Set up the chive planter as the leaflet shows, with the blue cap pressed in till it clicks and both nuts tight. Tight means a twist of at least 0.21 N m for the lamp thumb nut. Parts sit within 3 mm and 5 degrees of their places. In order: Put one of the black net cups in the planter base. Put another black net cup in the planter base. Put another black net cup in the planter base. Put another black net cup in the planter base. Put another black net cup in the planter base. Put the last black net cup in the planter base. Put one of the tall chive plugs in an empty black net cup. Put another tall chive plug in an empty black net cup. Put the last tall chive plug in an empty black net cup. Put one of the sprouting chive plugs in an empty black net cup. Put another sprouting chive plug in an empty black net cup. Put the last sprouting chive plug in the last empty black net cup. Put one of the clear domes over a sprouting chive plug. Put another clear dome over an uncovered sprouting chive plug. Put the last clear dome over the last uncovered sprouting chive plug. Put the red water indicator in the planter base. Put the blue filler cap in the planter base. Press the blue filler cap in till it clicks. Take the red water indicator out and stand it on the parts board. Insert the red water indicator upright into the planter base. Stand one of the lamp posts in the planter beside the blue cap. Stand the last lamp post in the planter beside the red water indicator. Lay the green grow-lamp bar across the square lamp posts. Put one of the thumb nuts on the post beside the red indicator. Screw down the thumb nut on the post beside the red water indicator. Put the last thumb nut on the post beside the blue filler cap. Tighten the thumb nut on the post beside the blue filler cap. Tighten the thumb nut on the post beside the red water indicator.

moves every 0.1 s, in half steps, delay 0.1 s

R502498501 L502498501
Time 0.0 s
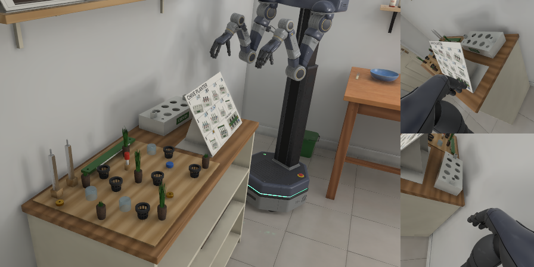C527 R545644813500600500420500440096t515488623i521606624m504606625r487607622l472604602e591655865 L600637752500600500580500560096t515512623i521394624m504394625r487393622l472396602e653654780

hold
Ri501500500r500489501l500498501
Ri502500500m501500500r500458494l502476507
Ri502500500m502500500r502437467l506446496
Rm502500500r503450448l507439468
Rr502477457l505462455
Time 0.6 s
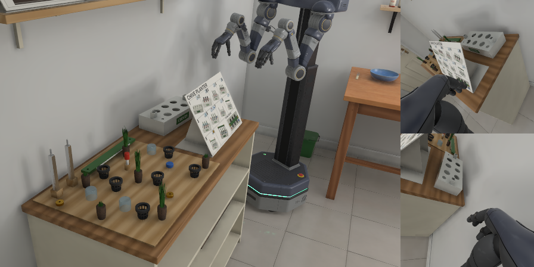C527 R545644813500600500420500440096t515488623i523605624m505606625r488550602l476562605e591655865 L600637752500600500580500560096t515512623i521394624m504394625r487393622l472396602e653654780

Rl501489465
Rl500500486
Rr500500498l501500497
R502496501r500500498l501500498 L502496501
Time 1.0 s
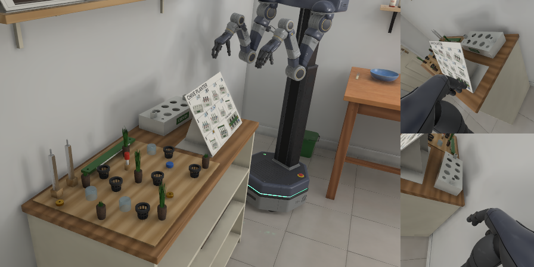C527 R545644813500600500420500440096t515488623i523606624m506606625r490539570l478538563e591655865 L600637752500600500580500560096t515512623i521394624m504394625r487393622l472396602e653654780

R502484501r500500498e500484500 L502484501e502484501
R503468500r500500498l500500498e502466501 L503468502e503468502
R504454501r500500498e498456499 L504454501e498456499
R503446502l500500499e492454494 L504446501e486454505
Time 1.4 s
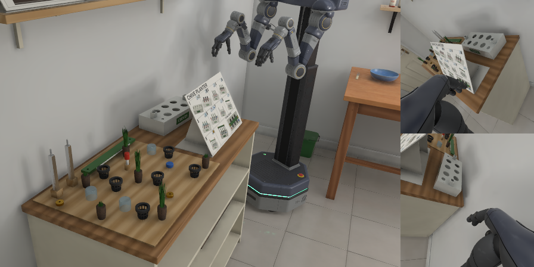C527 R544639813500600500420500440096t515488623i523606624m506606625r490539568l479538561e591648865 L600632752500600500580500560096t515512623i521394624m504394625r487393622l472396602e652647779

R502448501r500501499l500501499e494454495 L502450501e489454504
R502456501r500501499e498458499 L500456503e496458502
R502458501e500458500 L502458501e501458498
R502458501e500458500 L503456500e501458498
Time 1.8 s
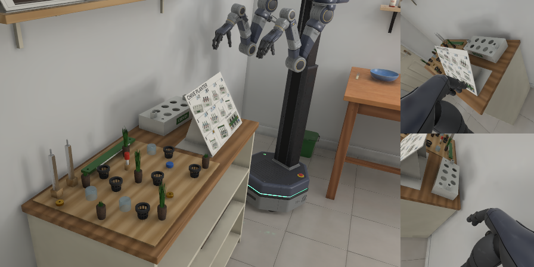C527 R545628813500600500420500440096t515488623i523606624m506606625r490540567l479539560e590638864 L600621752500600500580500560096t515512623i521394624m504394625r487393622l472396602e651637780

R503456502e497458500 L504456501e499458502
R504460501e502460501 L503460502e508460493
R503472500e511466506 L502472501e516468495
R502488501
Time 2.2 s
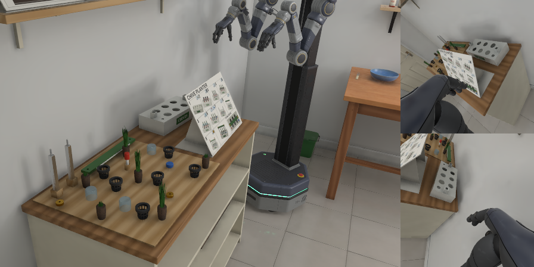C527 R545619813500600500420500440096t515488623i523606624m506606625r490540566l479539560e591630865 L600612752500600500580500560096t515512623i521394624m504394625r487393622l472396602e652629779

hold
hold
hold
hold
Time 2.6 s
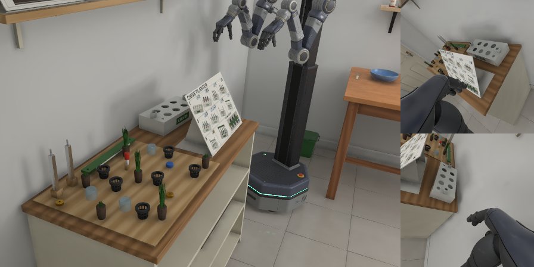C527 R545618813500600500420500440096t515488623i523606624m506606625r490540566l479539560e592629865 L600612752500600500580500560096t515512623i521394624m504394625r487393622l472396602e653628780

hold
B502503500
B506508500
B510515500
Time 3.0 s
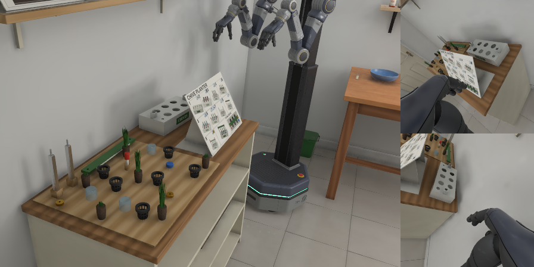C527 R545618812500600500420500440096t515488623i523606624m506606625r490540566l479539560e592629863 L600611751500600500580500560096t515512623i521394624m504394625r487393622l472396602e653628778

B513521500
B517526500
B521531500
B524536500
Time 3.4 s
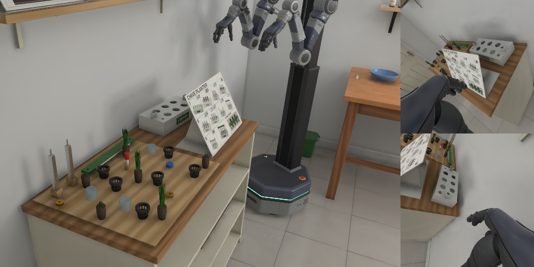C527 R545618800500600500420500440096t515488623i523606624m506606625r490540566l479539560e592629850 L600612739500600500580500560096t515512623i521394624m504394625r487393622l472396602e654628764

B526541500
B529545500
B532548500
B534551500
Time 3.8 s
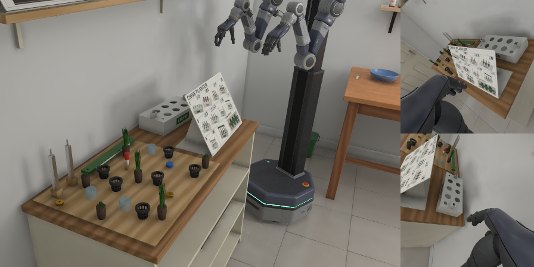C527 R547618778500600500420500440096t515488623i523606624m506606625r490540566l479539560e594629826 L602611717500600500580500560096t515512623i521394624m504394625r487393622l472396602e655628741

B536554499
B537557499
B538558500
B539559500
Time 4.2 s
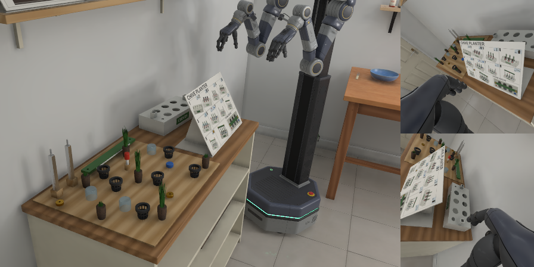C527 R548618748500600500420500440096t515488623i523606624m506606625r490540566l479539560e596629796 L603612687500600500580500560096t515512623i521394624m504394625r487393622l472396602e657628711

B539559500
B538558500
B538557500
B537556500
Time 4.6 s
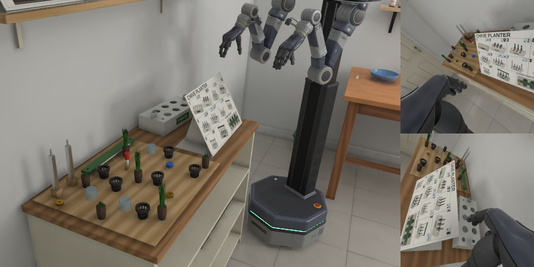C527 R550618717500600500420500440096t515488623i523606624m506606625r490540566l479539560e598629765 L605612655500600500580500560096t515512623i521394624m504394625r487393622l472396602e659628680

B535554500
B533551500
B531547500
B529543500
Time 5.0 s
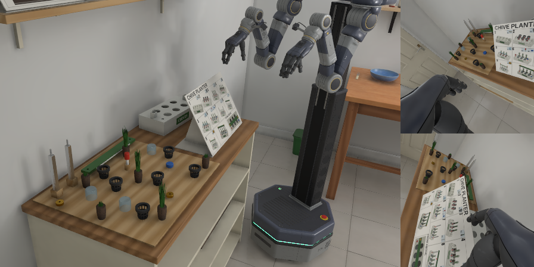C527 R552618688500600500420500440096t515488623i523606624m506606625r490540566l479539560e599629738 L607612627500600500580500560096t515512623i521394624m504394625r487393622l472396602e660628653

B526540499
B523535499
B520530500
B516524500
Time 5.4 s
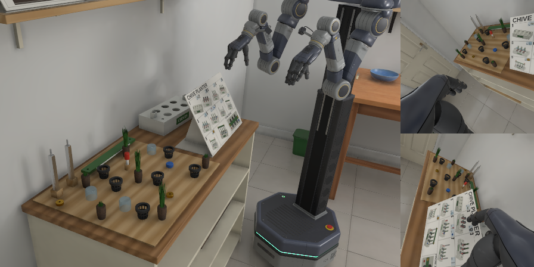C527 R553618668500600500420500440096t515488623i523606624m506606625r490540566l479539560e600629719 L608612607500600500580500559096t515512623i521394624m504394625r487393622l472396602e661628634

B512519500
B509513500
B505507500
B502503500
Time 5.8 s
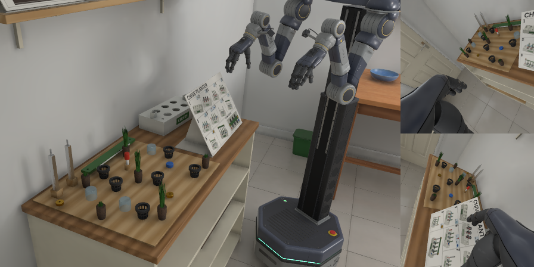C527 R554618659500600500420500440096t515488623i523606624m506606625r490540566l479539560e601629712 L609612598500600500580500559096t515512623i521394624m504394625r487393622l472396602e662628626

B506503500
B513506500
B521509499
B528513499
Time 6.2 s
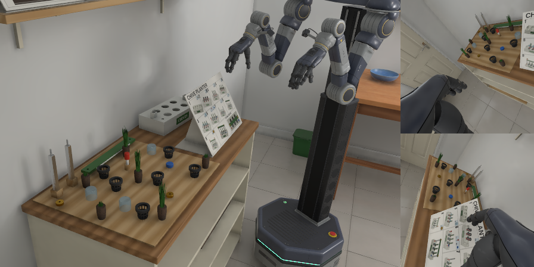C527 R552618657500600500420500440096t515488623i523606624m506606625r490540566l479539560e598629707 L607611596500600499580501559096t515512623i521394624m504394625r487393622l472396602e659628621

B534516499
B540519499
B545521499
B548523499
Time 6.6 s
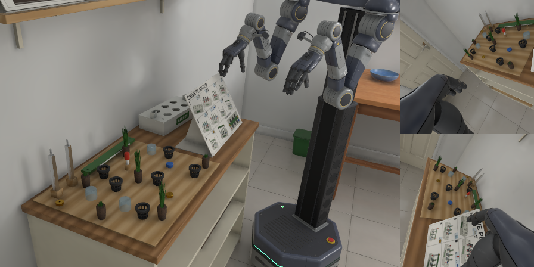C527 R543618640500600500420500441096t515488623i523606624m506606625r490540566l479539560e589629690 L598612579500600500581500559096t515512623i521394624m504394625r487393622l472396602e649628604

B551524499
B554525498
B555526498
B555526499
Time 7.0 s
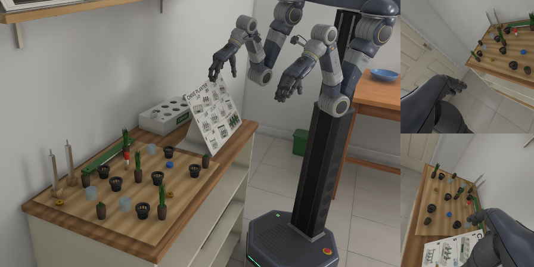C527 R531618619500600500419500441096t515488623i523606624m506606625r490540566l479539560e577629667 L585611557500600500581500559096t515512623i521394624m504394625r487393622l472396602e637628581

B554526499
B552525498
R505498503 B549523498
B545521499
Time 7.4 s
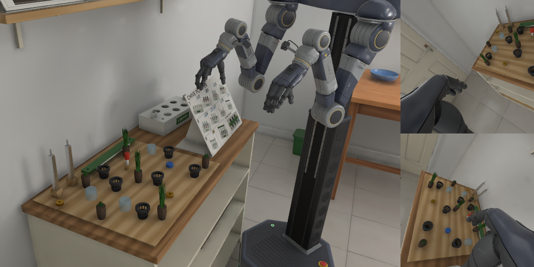C527 R518618596500600500419500441096t515488623i523606624m506606625r490540566l479539560e565629645 L572612533500600500581500558096t515512623i521394624m504394625r487393622l472396602e624628559

B541520499
B535517499
B529514499
B522511500
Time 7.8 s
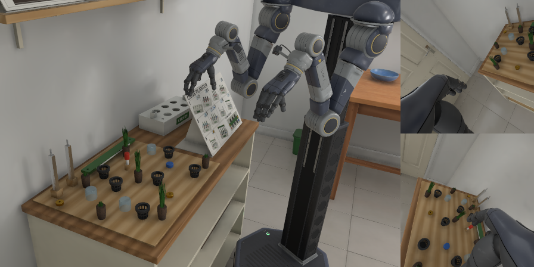C527 R509618579500600500419500442096t515488623i523606624m506606625r490540566l479539560e556629630 L563612517500600500581500558096t515512623i521394624m504394625r487393622l472396602e616628543

B516507500
B508503500
hold
hold
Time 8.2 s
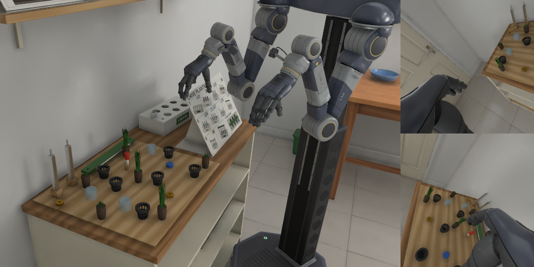C527 R506618573500600500419500442096t515488623i523606624m506606625r490540566l479539560e554629625 L560612511500600500581500558096t515512623i521394624m504394625r487393622l472396602e613628539

hold
hold
hold
R478506521500510500500t500504501i500493501m500496500
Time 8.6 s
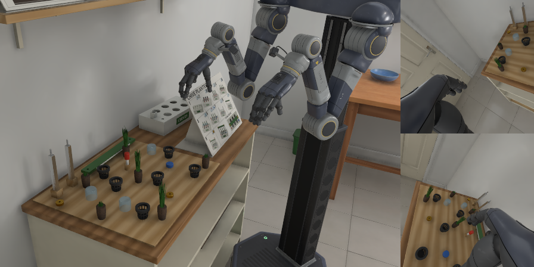C527 R506618575500600500419500442096t515488623i523606624m506606625r490540566l479539560e554629625 L560611512500600500581500558096t515512623i521394624m504394625r487393622l472396602e613628539

R455512549500520500500t500512501i500485501m500488500
R447526565500528500500i501486501m500488500 L504498505
R444542568500530500500t500513500i501489500m500488500
R448558563500532500500t500512500i500496500m500488500
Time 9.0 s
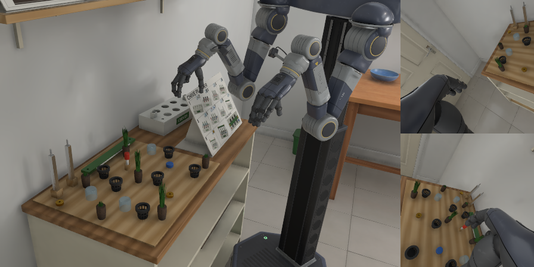C527 R496623585501600500410501456079t515499624i524591626m506595625r490540566l479539560e557631629 L560612512500600500581500558096t515512623i521394624m504394625r487393622l472396602e613628539

R454570555500532503500t500506500i500496500m500494500
R459580544500532503500t500506500i500496500m500495500
R465586539502532501500t500505500i500498500m500499500
R471590534502532501500t500516499i499494500m500493499r500500497l500500498
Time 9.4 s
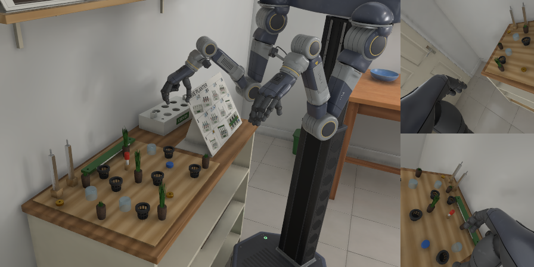C527 R485639596501600500402501479062t515509624i524585626m506586625r490540566l479539560e567633633 L560612512500600500581500558096t515512623i521394624m504394625r487393622l472396602e613628539

R475592529499532502500t500505500i500498500m500497500r500500499l500500499
R480594525499532502500t500497500i500499500m500499500l501500500
R485598521500532503500r500500501
R491600513500530503500l500500501
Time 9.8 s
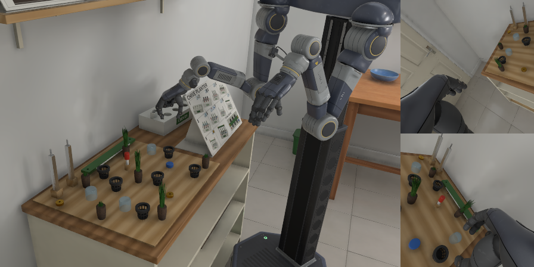C527 R479660603501600500400501503054t515514624i524583626m506582625r490540565l479539559e573634634 L560612512500600500581500558096t515512623i521394624m504394625r487393622l472396602e613628539

R493596507502530501500
R498582503502526501500t500499500
R499562502499518502500
R502532501499510502500
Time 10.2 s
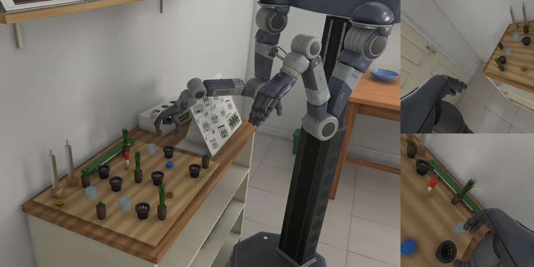C527 R478680604500600501403500523057t515511624i524583626m506583625r490540566l478539560e574634634 L560612512500600500581500558096t515512623i521394624m504394625r487393622l472396602e613628539

R502508501
hold
hold
hold
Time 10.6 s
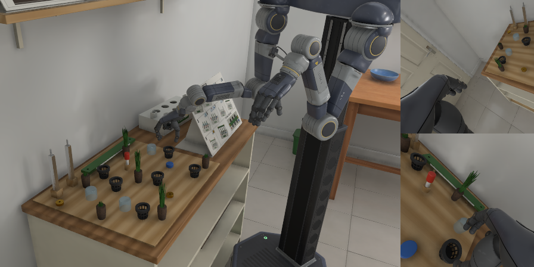C527 R478683604500600500404500526057t515511624i524583626m506583625r490540566l478539560e574634634 L560612512500600500581500558096t515512623i521394624m504394625r487393622l472396602e613628539

hold
R504496501
hold
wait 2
R504516501
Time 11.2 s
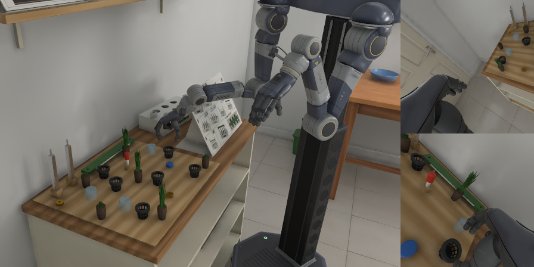C527 R478682604500600500403500526057t515511624i524583626m506583625r490540566l478539560e574634634 L560612512500600500581500558096t515512623i521394624m504394625r487393622l472396602e613628539

R508532499
R508538499
R504538501
R502536501
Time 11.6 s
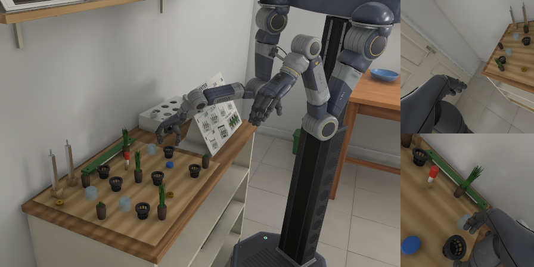C527 R479689604500600500403500526057t515511624i524583626m506583625r490540566l478539560e575634635 L560612512500600500581500558096t515512623i521394624m504394625r487393622l472396602e613628539

R502528501
R502514501
hold
hold
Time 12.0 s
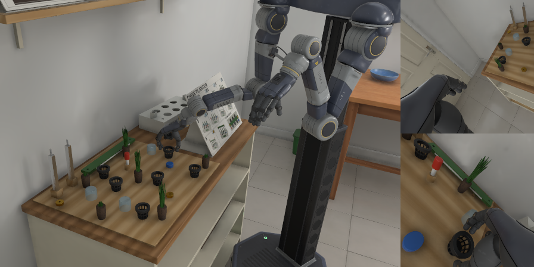C527 R479695604500600500404500526057t515511624i524583626m506583625r490540566l478539560e574634634 L560612512500600500581500558096t515512623i521394624m504394625r487393622l472396602e613628539

hold
Rt500505500i500495500m500495500
hold
Rt500505500i500495500m500495500
Rt500504500i500495500m500495500
Rt500504500i500494500m500495500
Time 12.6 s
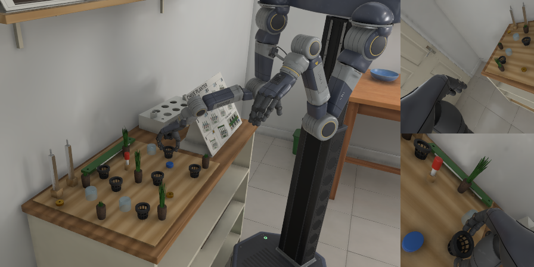C527 R479695604500600500404500526048t515515624i524578626m506578625r490540566l478539560e574634634 L560612512500600500581500558096t515512623i521394624m504394625r487393622l472396602e613628539

Rt500499500i500499500m500495500
Rt500502500i500499500m501500500
Rt500507499i500497499m500499499r500500499l501500499
Rt501511499i500495499m500498499r500500497l501500497
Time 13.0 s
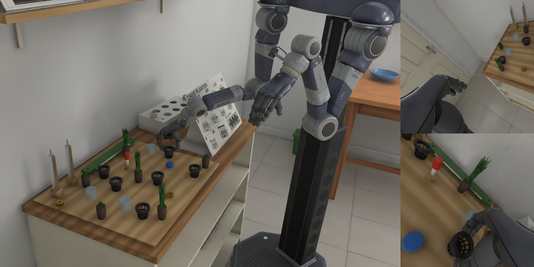C527 R479694604500600500404500526046t515515624i524576626m506575625r490540566l478539560e574634634 L560612512500600500581500558096t515512623i521394624m504394625r487393622l472396602e613628539

hold
R503492500i499494499m500496499r500500497l501500497
R503480500r500500497l501500498
R498456506500506500500l501500498
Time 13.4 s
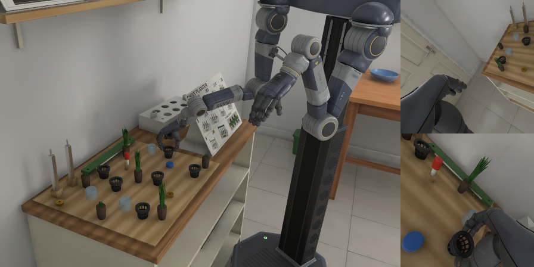C527 R479693604500600500404500526044t515516624i524576625m506575625r490540562l479539556e575634635 L560612512500600500581500558096t515512623i521394624m504394625r487393622l472396602e613628539

R491430516500516500500r500500497l500500498
R479418529500522500500
R466420547500526500500r500501497l500500498
R455428564500526500500
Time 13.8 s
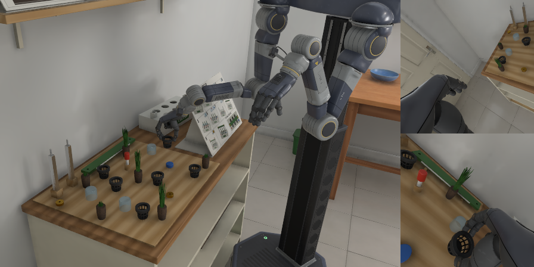C527 R475678609500600500408500538044t515516624i524575625m506575625r490540559l479539554e570634633 L560612512500600500581500558096t515512623i521394624m504394625r487393622l472396602e613628539

R448440573500526500500
R446450580500528500500r500501499l500501499
R447462585500528500500
R451472590500526500500e442484506
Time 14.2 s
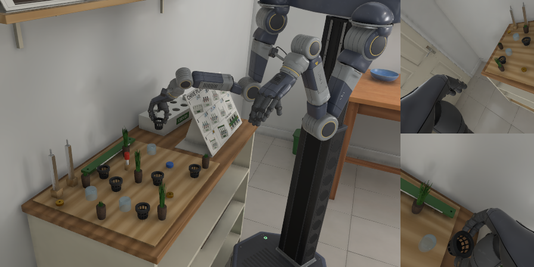C527 R463666626500600500418500557044t515516624i524575625m506575625r490541557l479540552e559631631 L560612512500600500581500558096t515512623i521394624m504394625r487393622l472396602e613628539

R455480595500526500500r499501499l500501499
R460486599502526501500
R466492601502528501500
R476496603502528501500r500502499
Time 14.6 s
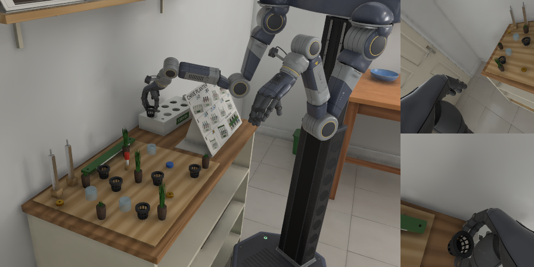C527 R453663647500600500431500572044t515516624i524575625m506575625r490542556l478541551e548627633 L560612512500600500581500558096t515512623i521394624m504394625r487393622l472396602e613628539

R487498606502526501500
R500498608500526500500
R511498606500528500500
R522498604502528501500
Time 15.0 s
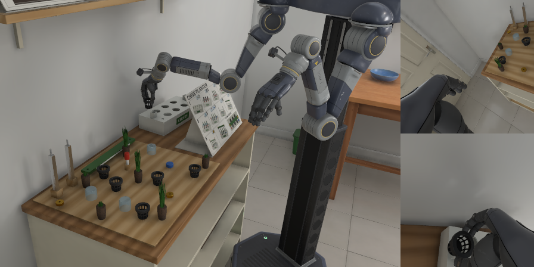C527 R451663671501600499448501585044t515516624i524575625m506575625r490543556l478541551e541624638 L560612512500600500581500558096t515512623i521394624m504394625r487393622l472396602e613628539

R532496604502526501500
R540496599502526501500
R547498597502528501500
R552500596500528500500
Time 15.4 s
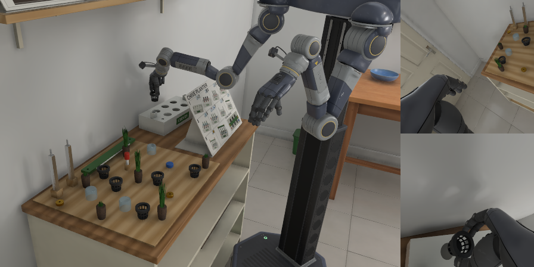C527 R457663694500600500467500594044t515516624i524575625m506575625r490543556l478541551e541623643 L560612512500600500581500558096t515512623i521394624m504394625r487393622l472396602e613628539

R556500594500526500500
R560508589502526501500
R559522586502526501500
R551538570500526500500
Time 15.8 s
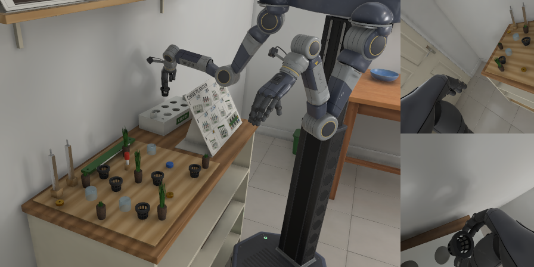C527 R470665714500600500487500599044t515516624i524575625m506575625r490543556l478541551e541623648 L560612512500600500581500558096t515512623i521394624m504394625r487393622l472396602e613628539

R537548548500522500500
R523542526501514498500
R510520510
R502502501502502501500
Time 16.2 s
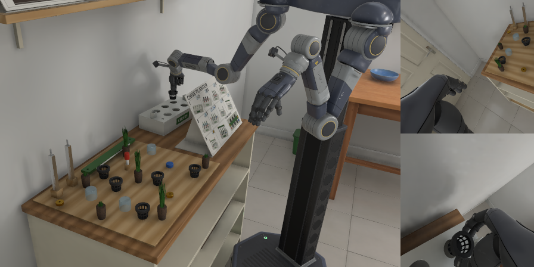C527 R476674724501600499500501600044t515516624i524575625m506575625r490543556l478541551e541622651 L560612512500600500581500558096t515512623i521394624m504394625r487393622l472396602e613628539

hold
R504496498
hold
hold
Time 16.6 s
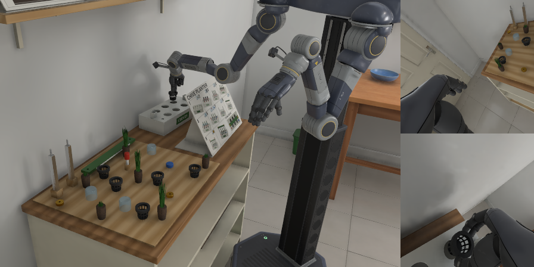C527 R476674724500600500501500600044t515516624i524575625m506575625r490543556l478541551e541622651 L560612512500600500581500558096t515512623i521394624m504394625r487393622l472396602e613628539

hold
R503514500
R503528500
R504534501
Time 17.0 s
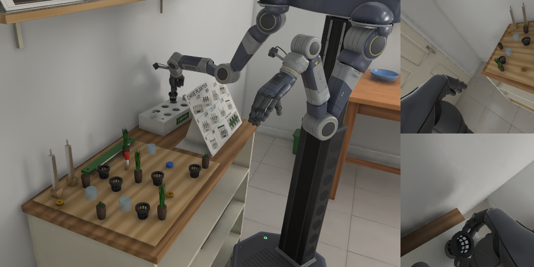C527 R476677724500600500501500600044t515516624i524575625m506575625r490543556l478541551e541622651 L560612512500600500581500558096t515512623i521394624m504394625r487393622l472396602e613628539

R504534501
R503530500
R503524500
R503512500
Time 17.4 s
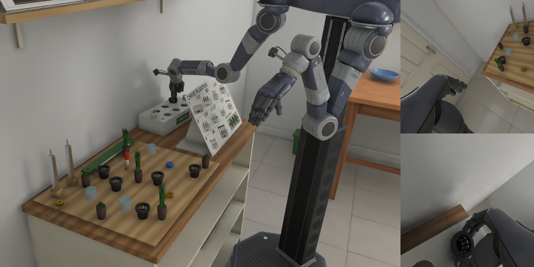C527 R476684724500600500501500600044t515516624i524575625m506575625r490543556l478541551e541622652 L560612512500600500581500558096t515512623i521394624m504394625r487393622l472396602e613628539

hold
hold
hold
hold
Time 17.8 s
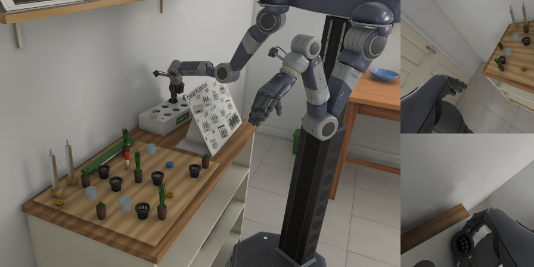C527 R476685724500600500501500600044t515516624i524575625m506575625r490543556l478541551e541622652 L560612512500600500581500558096t515512623i521394624m504394625r487393622l472396602e613628539

Rt500505500i500497500m500498500
R503496500t501500500i500500501m500499500
R503494500t500499500i500502500m500502500
R503492500t500497500i500503500m500503500
R503482500t500496500i500504500m500504500
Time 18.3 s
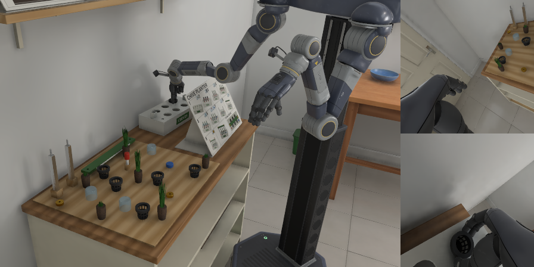C527 R476684724500600500501500600047t515515625i524577626m506576625r490543556l478541551e541622652 L560612512500600500581500558096t515512623i521394624m504394625r487393622l472396602e613628539

R502472494t500495500i500506500m500506500r500499502l500499502
R497464476500496500500t500497500m500505500r500496504l501497503
R491460454500490500500m500504500r500499505l501498505
R481462430500486500500r500499503
